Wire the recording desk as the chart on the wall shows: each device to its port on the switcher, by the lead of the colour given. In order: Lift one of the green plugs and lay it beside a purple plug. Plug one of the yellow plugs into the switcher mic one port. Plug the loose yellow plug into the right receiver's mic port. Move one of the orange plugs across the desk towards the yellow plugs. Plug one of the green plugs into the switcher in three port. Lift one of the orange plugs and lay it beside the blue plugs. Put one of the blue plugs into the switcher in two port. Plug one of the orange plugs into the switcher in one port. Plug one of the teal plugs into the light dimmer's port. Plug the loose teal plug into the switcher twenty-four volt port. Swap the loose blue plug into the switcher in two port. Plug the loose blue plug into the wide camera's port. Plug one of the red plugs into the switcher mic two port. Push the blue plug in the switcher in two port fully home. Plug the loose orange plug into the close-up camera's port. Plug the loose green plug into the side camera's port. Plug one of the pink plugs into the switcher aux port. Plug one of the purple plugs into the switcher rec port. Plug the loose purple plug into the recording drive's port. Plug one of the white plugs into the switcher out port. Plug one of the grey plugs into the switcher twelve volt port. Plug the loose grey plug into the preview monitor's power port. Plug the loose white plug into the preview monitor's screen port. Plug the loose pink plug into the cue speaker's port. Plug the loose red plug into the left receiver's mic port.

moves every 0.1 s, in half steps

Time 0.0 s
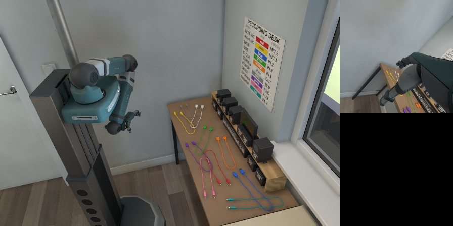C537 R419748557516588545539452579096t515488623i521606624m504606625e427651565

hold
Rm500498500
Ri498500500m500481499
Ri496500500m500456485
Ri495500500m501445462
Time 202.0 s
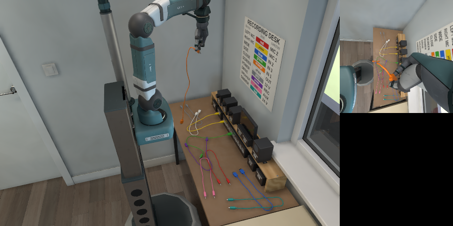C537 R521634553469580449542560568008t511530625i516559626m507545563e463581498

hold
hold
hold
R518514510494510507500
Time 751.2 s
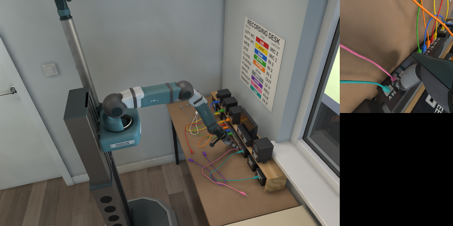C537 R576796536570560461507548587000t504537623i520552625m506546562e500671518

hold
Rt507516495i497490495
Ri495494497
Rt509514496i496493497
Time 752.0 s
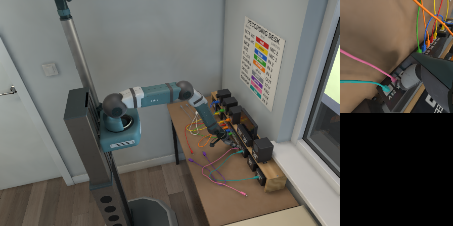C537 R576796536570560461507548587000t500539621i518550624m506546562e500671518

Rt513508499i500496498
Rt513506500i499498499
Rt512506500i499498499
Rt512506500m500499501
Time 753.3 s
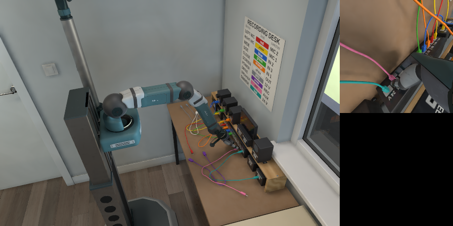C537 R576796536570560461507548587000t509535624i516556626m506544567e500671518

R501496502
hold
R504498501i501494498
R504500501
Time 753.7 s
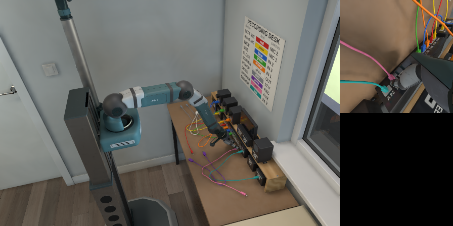C537 R576796537570560462507548587001t511534625i516556626m506544567e500671518

R504500501
Rt502507498
Rt502509498i501493498
Ri501492497m500500499
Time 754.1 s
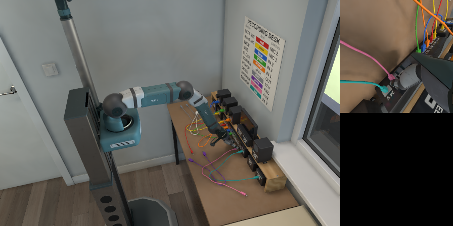C537 R577796537570560462507548587001t511534625i516556626m506544567e500671518

Rt501511497i501491497m500501498
Ri501490497m500500497
Rt501512496m500500497
Ri502490496m500500498
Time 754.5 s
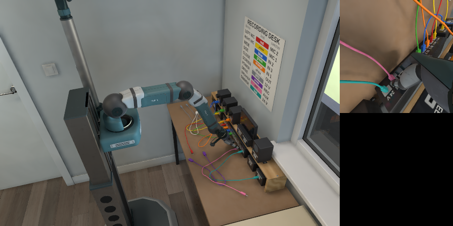C537 R577796537570560462507548587000t510535624i516555626m506544565e500671518

Rm500501498
hold
R502500500
Rt502512497i501490497
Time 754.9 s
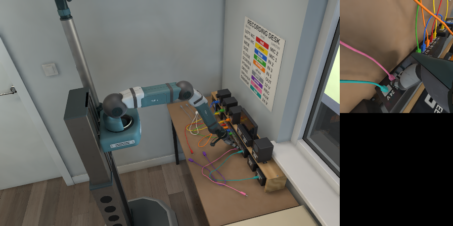C537 R577796537570560462507548587000t509535624i517555625m506545563e500671518

R498500500
R492500498i502489496
R488502497
R488502497t504509498i501492497
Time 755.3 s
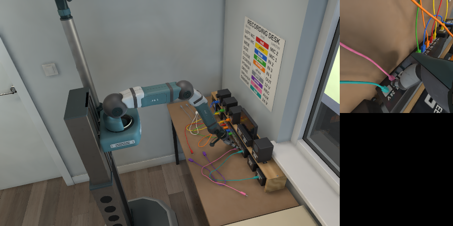C537 R575796536570560462507548587000t508535624i517555626m506545563e500671518

Rt505506499i500495499m500500501
R498500500m500499502
R498500500i500494498m500499503
hold
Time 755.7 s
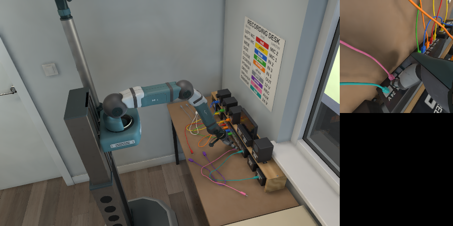C537 R575796536570560462507548588001t510535625i516556626m506544565e500670518

hold
hold
hold
R502500500498500510500t502508498i501492498m500500501
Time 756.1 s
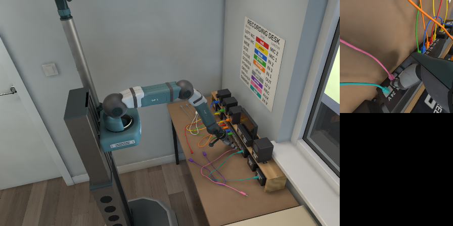C537 R575796536570560462507548588001t510535625i516556626m506544566e500670518

R504498501495502521500
R505498503494504525500t502509497i502491497m500500499
R505498503492502523500
R503498503494502515500i501492497
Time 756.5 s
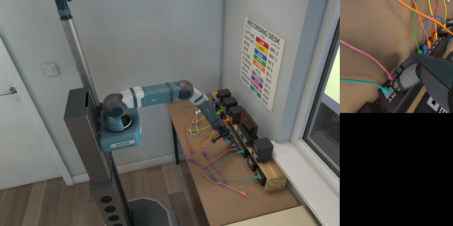C537 R575796537560568458500552585000t510535624i517556626m506544566e500671518

Rt503508498
hold
R500500500500500500500
hold
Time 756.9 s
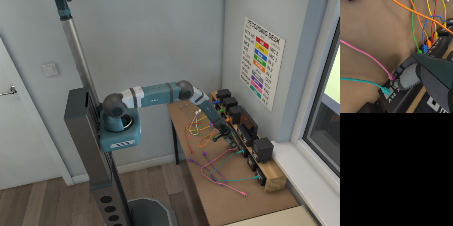C537 R575796537557570457499553585001t510535624i516556626m506544565e500671518

hold
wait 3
R502498500
R504496501
R506496501
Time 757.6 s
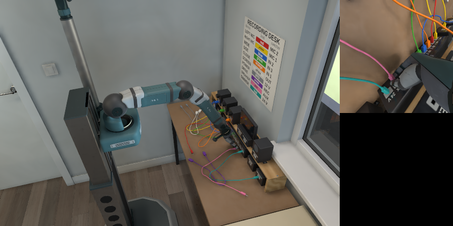C537 R576796537557570457499553585001t510535624i516556626m506544565e500671518

R506498501
R506500499
R508500500
R508500502t502509498
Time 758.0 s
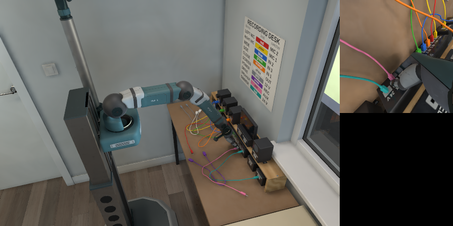C537 R577796537557570457499553585001t511534624i516556626m506544565e500672518

R508500502
Rt501511497i502491497m500500499
Rt500513496i502490496
Rt500514496i502488496m500501498
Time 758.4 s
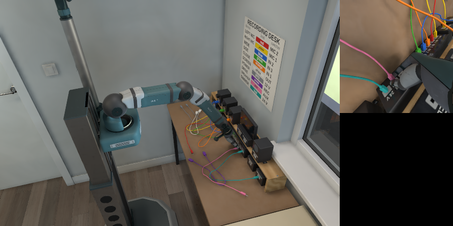C537 R577795537557570457499553585001t511534624i517555626m507544564e500672518

Rt500515495i502488495
Rt500516495i502486495
hold
Rt500515495
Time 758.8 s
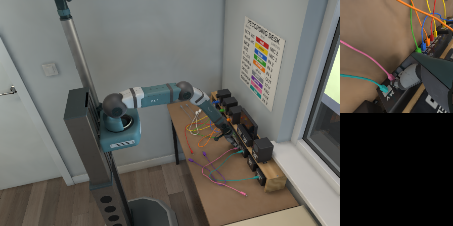C537 R577795537557570457499553585000t510535624i517555626m506545563e500672518

hold
hold
hold
R505502503t500518494i502485494
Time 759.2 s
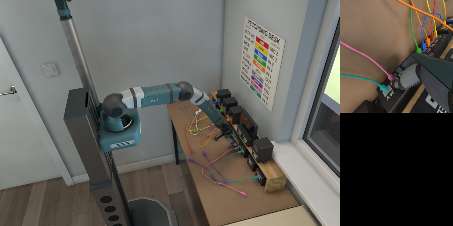C537 R577795537557570457499553585000t509535624i517555626m506545563e500672518

R507504506
R509504506
R509504504
R511504505
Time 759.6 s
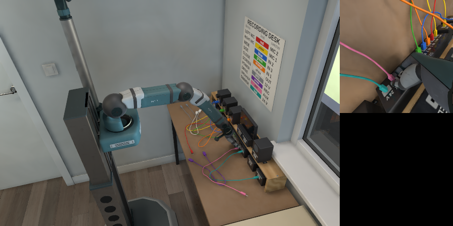C537 R578796537557570457499553585000t509535624i517554626m506545563e500673518

R513502505
hold
hold
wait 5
R503502505t500520493i502484493
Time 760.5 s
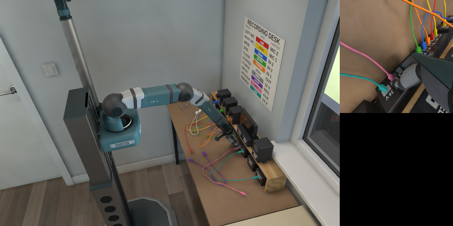C537 R579796537557570457499553585000t509535624i518554626m506545563e500674518

R499502504t500515495i501488495
R500502502t500505499i500496499
R500502502t500499500i499501500
Rt501497500i500503500
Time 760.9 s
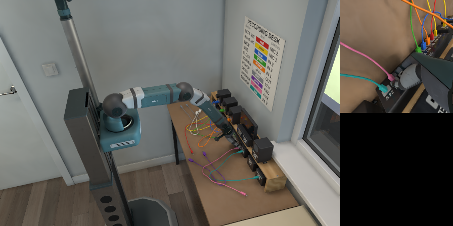C537 R578796537558569457500553585002t508534624i518555626m506545563e500673518

Rt501495500i500505500
R500502502t504495500i498508500m500499505
Rt506497500i498506500m500500506
Rt505501500m500500506
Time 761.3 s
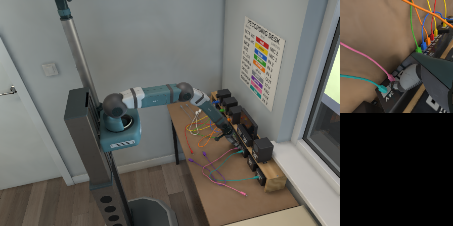C537 R578796538557570457499553585010t512528624i516562626m507544567e500674518

R500500500500498500500m500501504
R497500497496490493500m500500502
R493502496493478486500t501502500m500500502
R491502496490474483500t501502500
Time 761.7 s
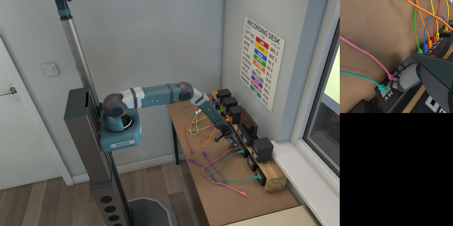C537 R578796538564565460496556583009t514530624i516563626m507545571e500673518

R491502496488472483500t501501500m500500502
R491504496488474483500t501501500
R491504496488474483500
R491504494486474482500m500499501
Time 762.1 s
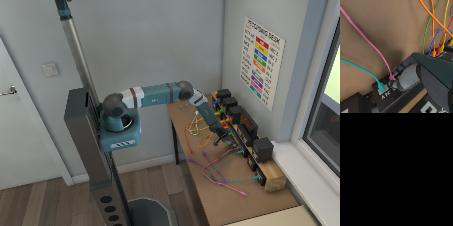C537 R577796537579553468487564576009t515531625i516563626m507545573e500672518

R493502494488476483500
R495502495493486488500
Rm500499501
hold
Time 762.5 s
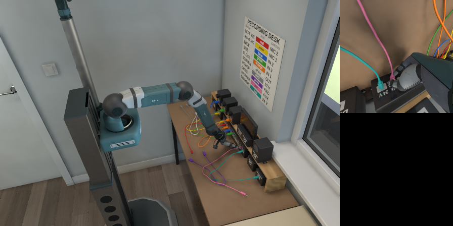C537 R576796537586544475485569570008t515531624i516563626m507544574e500672518

hold
Rt500505500i500494500
hold
Rt500503500i500494500
Rt500499500i501494500
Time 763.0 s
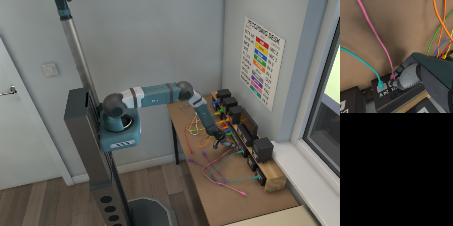C537 R576796537586544475485569570002t515533625i516558626m507543574e500672518

Rt500505499i501495499
Rt501513496i502489496m500500498
Rt502520493i503485493m500500497
Rt502521492i503483492m500500497
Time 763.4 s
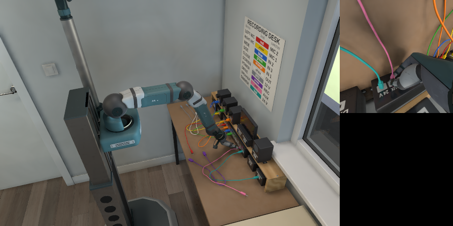C537 R576796537586544475485569570000t515535624i517556626m507543573e500672518

R500500500i503482492m500500497
Rt502519493m500500497
Rm500500497
Rm500500497
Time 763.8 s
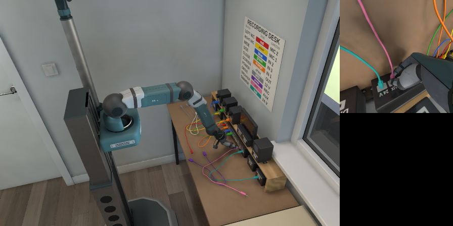C537 R576796537586544474485569570000t515536624i520556626m507543569e500672518

hold
Ri500481492m500500497
hold
R500502502t504526489i501474487m500500497
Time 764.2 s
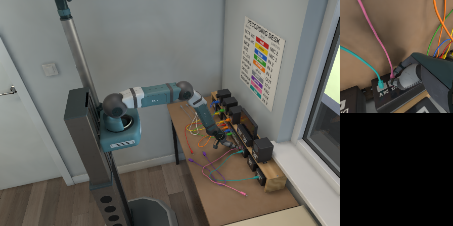C537 R576796537586544474485569571000t515536624i520556626m507543565e500672518

R501502502t504528488i501472486m500501498
R505500503494494499500t505528488
R510500502487484495500m500501499
R516498504481476493500
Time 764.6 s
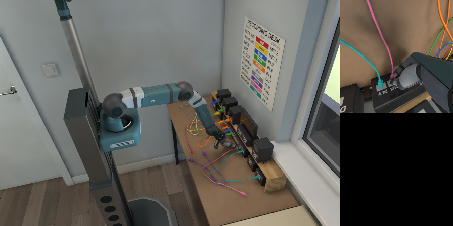C537 R576796537588541478481574565000t517535624i517556625m507544563e500673518

R520498503480474491500
R524496504480474491500
R528496505480474491500
R530494505485480492500t499528488
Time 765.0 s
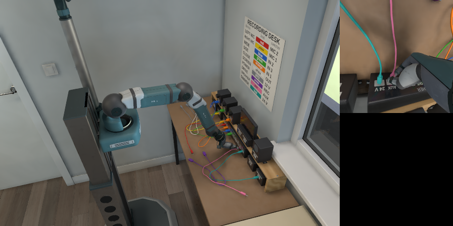C537 R577796537593535490474583549000t522537624i517556626m507545563e500674518

R530494505493490494500
R525496506503504497500
R519496509514516501500
R513496507519524505500
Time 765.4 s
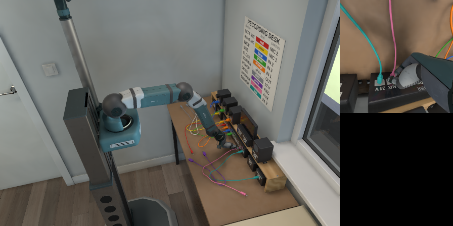C537 R577796537592537486476581554000t522537624i516556626m507545563e500673518

R509498506523528506500
R507498506521526505500
R507500506519524505500
R509500504516518504500
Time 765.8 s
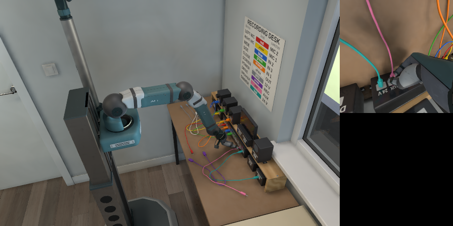C537 R577796537587544476484571569000t520536624i517556626m507545563e500673518

hold
Rt501529487i505473486
hold
hold
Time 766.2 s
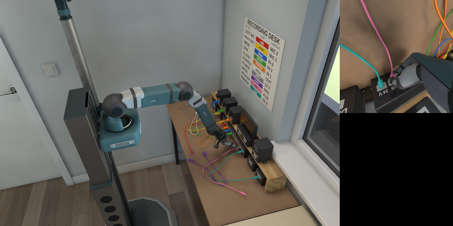C537 R577796537586544475485570570000t519536624i516556625m507545563e500673518

hold
R505500503
R504498501500498498500
R508498502493490496500
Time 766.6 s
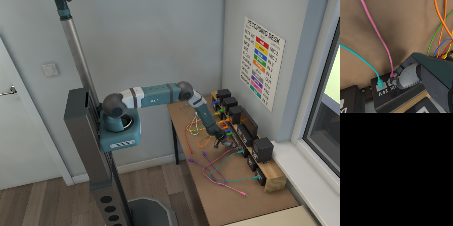C537 R577796537587544475484570569000t519536624i516556625m507545563e500672518

R512498501485480494500t502529487i505474487
R516498502481476491500
R520496501480474491500
R524496502480474491500
